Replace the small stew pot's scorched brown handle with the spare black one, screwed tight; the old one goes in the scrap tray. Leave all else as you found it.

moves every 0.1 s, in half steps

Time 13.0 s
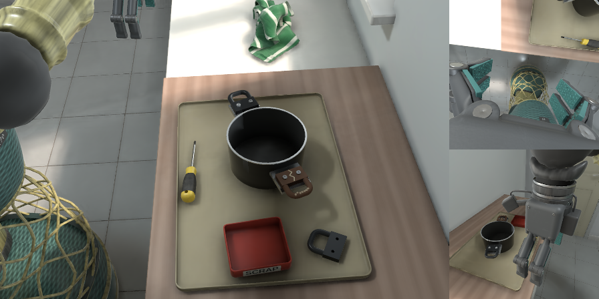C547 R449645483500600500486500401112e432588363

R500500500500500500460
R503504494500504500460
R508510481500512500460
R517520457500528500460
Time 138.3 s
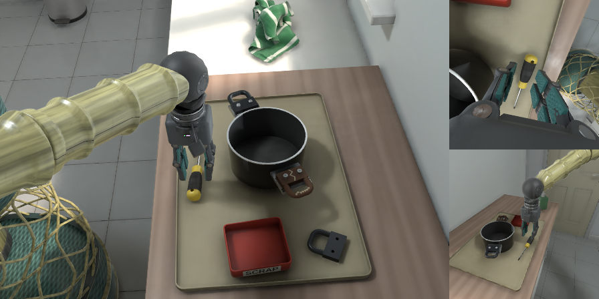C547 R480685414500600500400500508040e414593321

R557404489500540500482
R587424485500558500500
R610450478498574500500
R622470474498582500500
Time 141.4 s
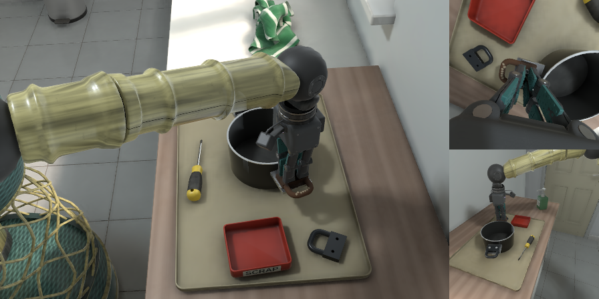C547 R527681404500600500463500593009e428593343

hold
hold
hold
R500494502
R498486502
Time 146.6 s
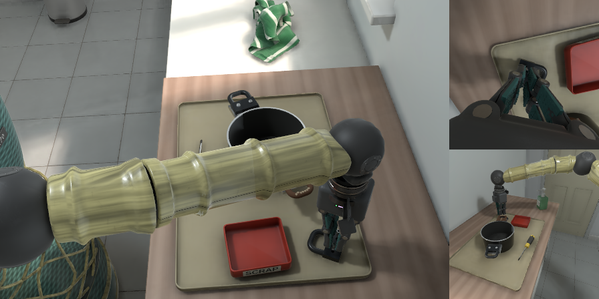C547 R545694375500600500409500542009e435614333

R500504500
R500504500
R500504500
R500504500
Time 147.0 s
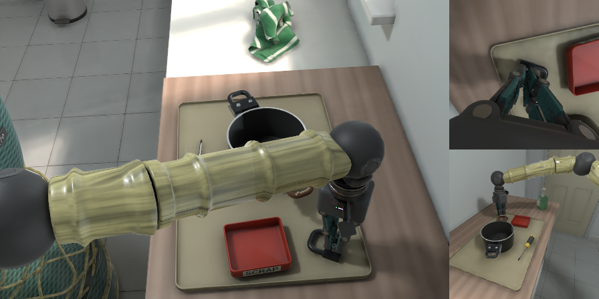C547 R546695375500600500409500542009e435615333

R500504500
R500504500
R500504500
hold
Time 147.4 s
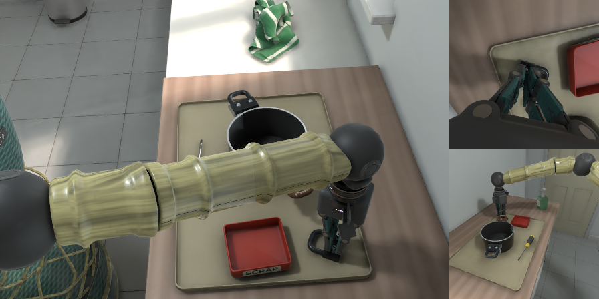C547 R546696375500600500409500542009e435615333

R498500500
hold
hold
R500504502
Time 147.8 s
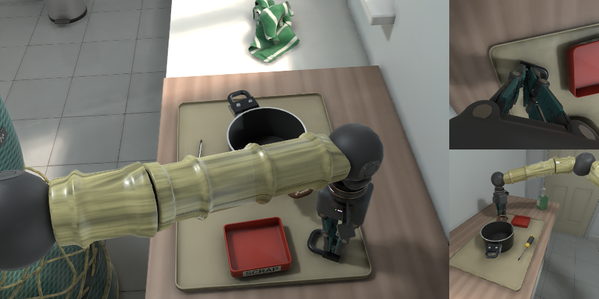C547 R545696375500600500409500542009e435615332

R500510502500500500510
R500508500500500500508
hold
hold
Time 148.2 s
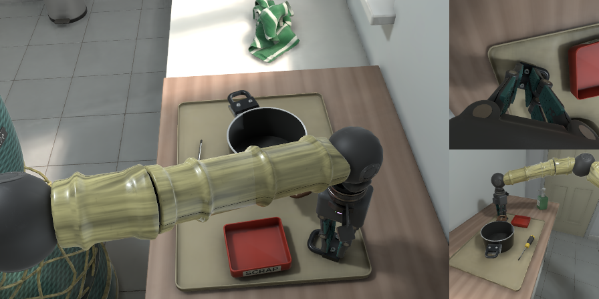C547 R545697375500600500409500542017e435616332

R500496502
R500484502
R500466502500498500540
R497436506500494500540
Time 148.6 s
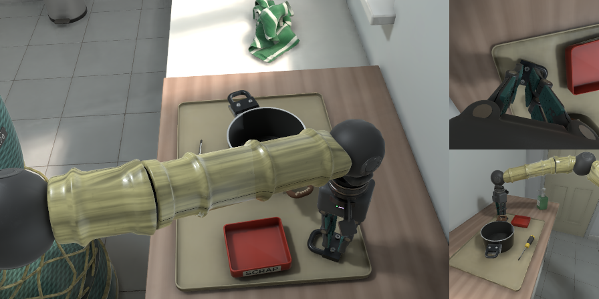C547 R545692375500600500409500541020e435615333

R490414515500488500540
R475412540500470500540
R458426566500448500518
R445454588498430500500
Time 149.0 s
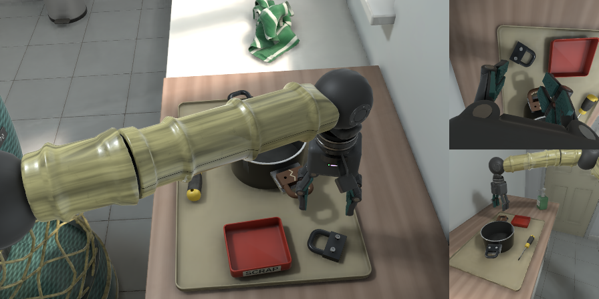C547 R539675386501600500401501513071e431607333

R440476599500422502500
R447492588500430502500
R460500568500446502500e499492508
R475510540500468502500
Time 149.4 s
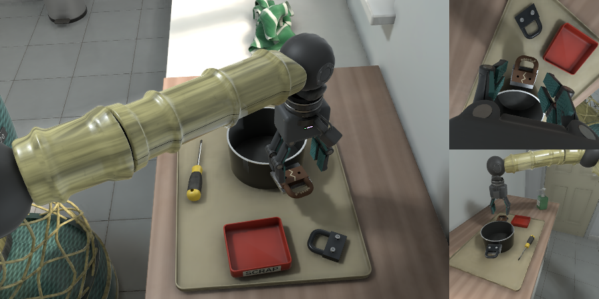C547 R528673403500600500406500466071e430603334

R488516518502486500500
R499514504502496500500
hold
hold
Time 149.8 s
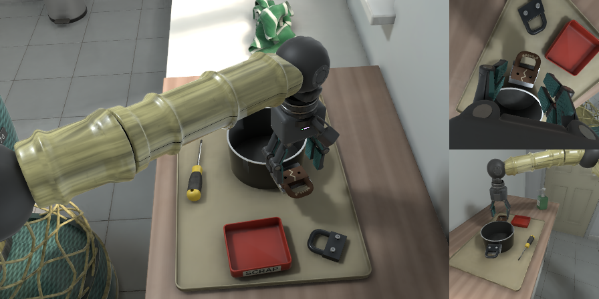C547 R528676404500600500407500463071e430604334

hold
hold
hold
hold
R498512500
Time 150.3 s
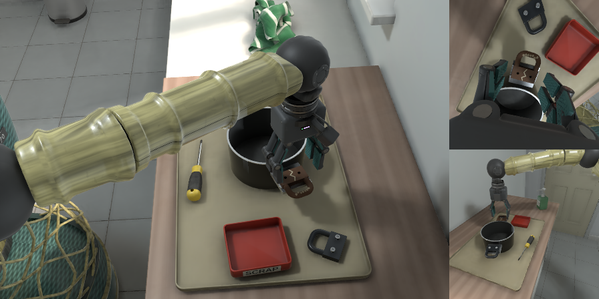C547 R528676404500600500407500463071e430604334

R496524501
R498528500
R498524500
R498518500
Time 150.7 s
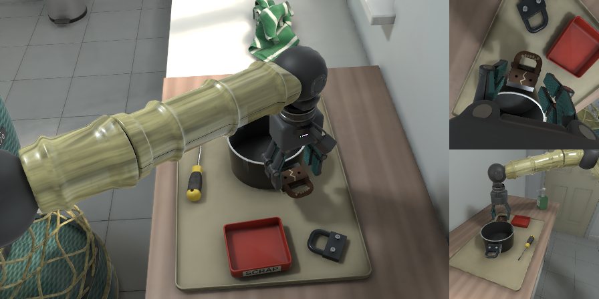C547 R527681404500600500407500463071e431606333

R500512500
R500506500
hold
R500500500500500500477
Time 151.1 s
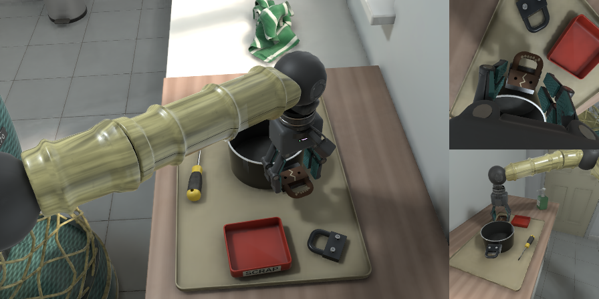C547 R527683404500600500407500463071e431607333

hold
hold
hold
hold
hold
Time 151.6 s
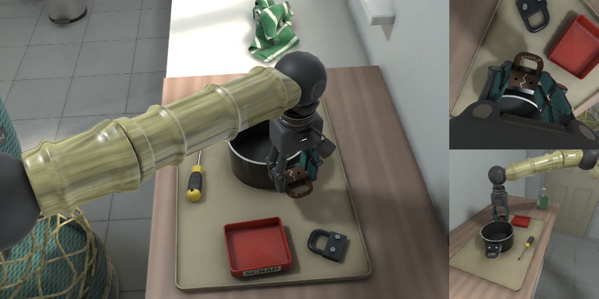C547 R527683404500600500407500463055e431607333

R498494500
R498486500500500500490
R500478502
R498470500
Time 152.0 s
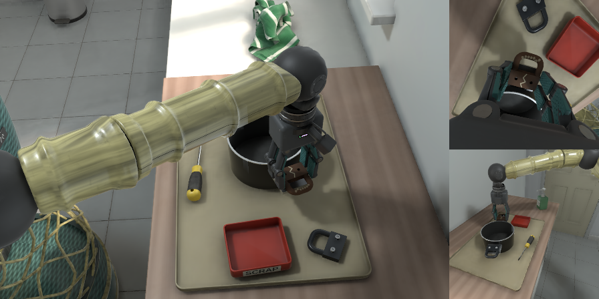C547 R527679404500600500407500463055e431606333

R493458491500502500500
R483450478500506500500
R466460456500512500500
R452482438500516500500
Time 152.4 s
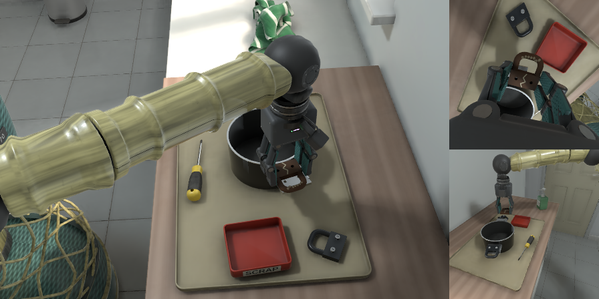C547 R522671397501600500405501469055e425602329

R441502423500520502500
R437518418500522502500
R445538433500518502500
R459556451498514502500
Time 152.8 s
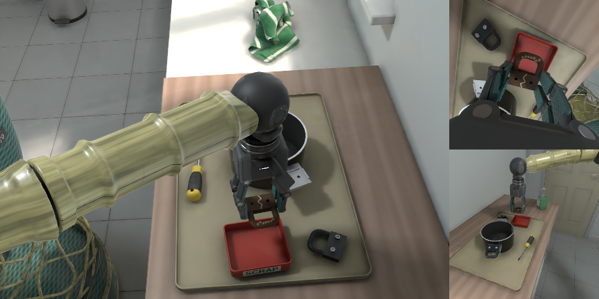C547 R509677381500600501401500483055e413601313

R478568473498508502500
R491564489
R498548498
R500528500
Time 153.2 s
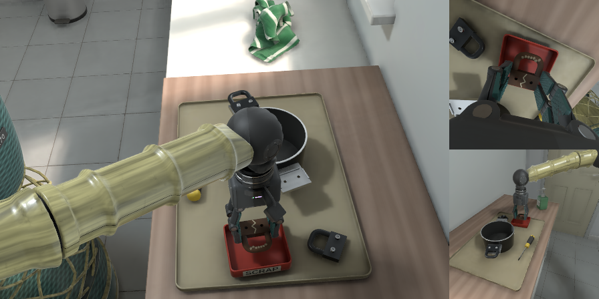C547 R508689378499600500401499485055e413606309

R500512502
hold
hold
R500510500500502500500
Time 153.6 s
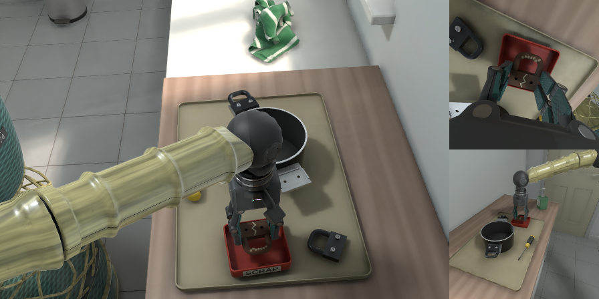C547 R508690378500600500401500486055e413607309

R500520500
R502524500500502500500
R500522500
R500522500
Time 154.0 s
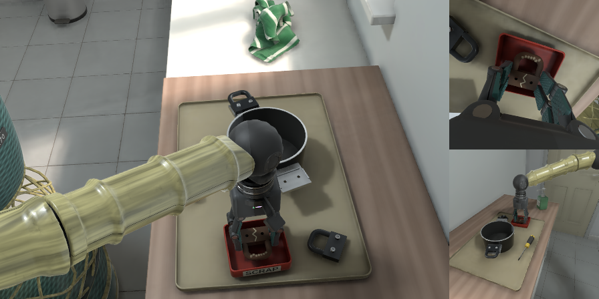C547 R508695378499600500401499487055e414609309

R500520500
R500516500
R500510502
hold
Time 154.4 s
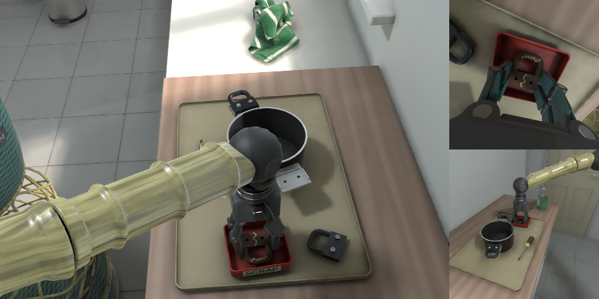C547 R508699378500600500401500487055e415610309

hold
hold
R498500500500500500510
R498500500500500500506
hold
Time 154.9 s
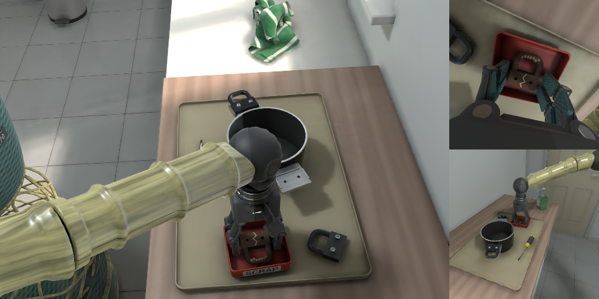C547 R508699378500600500401500487065e415610309

R500498500
R500492500
R500478500
R504464501500508498500
